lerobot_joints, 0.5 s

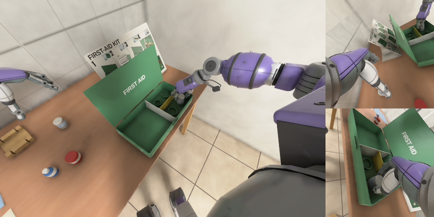R joints 67 69 -66 94 104 -44 -73, 471 -296 58, 22 -6 -97, 25 97 -1, 33, tips 15 21 125, 23 69 126, 6 69 125, -10 43 55. L joints 90 65 -60 110 84 -66 2, 502 217 262, 1 -1 -100, -76 65 -1, 96, tips 15 12 123, 21 -106 124, 4 -106 125, -13 -107 122. Torso joints 468. Base. Head -25 55. Camera 134 -31 546, 52 -24 -82, -42 -91 0
{"right_j1.pos": 66.6, "right_j2.pos": 68.8, "right_j3.pos": -66.5, "right_j4.pos": 93.6, "right_j5.pos": 104.2, "right_j6.pos": -43.5, "right_j7.pos": -72.9, "right_grip.pos": 35, "right_thumb_x.pos": 15.3, "right_thumb_y.pos": 20.9, "right_thumb_z.pos": 124.7, "right_index_x.pos": 23.5, "right_index_y.pos": 69.5, "right_index_z.pos": 125.8, "right_middle_x.pos": 5.5, "right_middle_y.pos": 69.0, "right_middle_z.pos": 125.4, "right_ring_x.pos": -9.9, "right_ring_y.pos": 43.2, "right_ring_z.pos": 55.3, "left_j1.pos": 90.3, "left_j2.pos": 64.7, "left_j3.pos": -59.9, "left_j4.pos": 109.7, "left_j5.pos": 83.9, "left_j6.pos": -65.7, "left_j7.pos": 2.1, "left_grip.pos": 100, "left_thumb_x.pos": 15.1, "left_thumb_y.pos": 12.0, "left_thumb_z.pos": 123.1, "left_index_x.pos": 21.1, "left_index_y.pos": -105.7, "left_index_z.pos": 124.2, "left_middle_x.pos": 4.0, "left_middle_y.pos": -106.3, "left_middle_z.pos": 125.3, "left_ring_x.pos": -12.5, "left_ring_y.pos": -106.8, "left_ring_z.pos": 121.6, "t1.pos": 468.3, "forward.pos": 0.0, "left.pos": 0.0, "turn_left.pos": 0.0, "pan.pos": -25.1, "tilt.pos": 55.0}

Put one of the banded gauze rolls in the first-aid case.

{"right_j1.pos": 65.5, "right_j2.pos": 67.7, "right_j3.pos": -66.5, "right_j4.pos": 91.9, "right_j5.pos": 104.4, "right_j6.pos": -42.7, "right_j7.pos": -74.5, "right_grip.pos": 19, "right_thumb_x.pos": 15.9, "right_thumb_y.pos": 35.0, "right_thumb_z.pos": 122.2, "right_index_x.pos": 22.6, "right_index_y.pos": 62.3, "right_index_z.pos": 124.3, "right_middle_x.pos": 5.5, "right_middle_y.pos": 62.1, "right_middle_z.pos": 123.3, "right_ring_x.pos": -9.9, "right_ring_y.pos": 43.2, "right_ring_z.pos": 55.2, "left_j1.pos": 90.3, "left_j2.pos": 64.6, "left_j3.pos": -59.9, "left_j4.pos": 109.6, "left_j5.pos": 83.9, "left_j6.pos": -65.7, "left_j7.pos": 2.0, "left_grip.pos": 100, "left_thumb_x.pos": 15.1, "left_thumb_y.pos": 12.0, "left_thumb_z.pos": 123.1, "left_index_x.pos": 21.1, "left_index_y.pos": -105.7, "left_index_z.pos": 124.2, "left_middle_x.pos": 4.0, "left_middle_y.pos": -106.3, "left_middle_z.pos": 125.3, "left_ring_x.pos": -12.5, "left_ring_y.pos": -106.8, "left_ring_z.pos": 121.6, "t1.pos": 468.2, "forward.pos": 0.0, "left.pos": 0.3, "turn_left.pos": 0.0, "pan.pos": -24.9, "tilt.pos": 55.0}
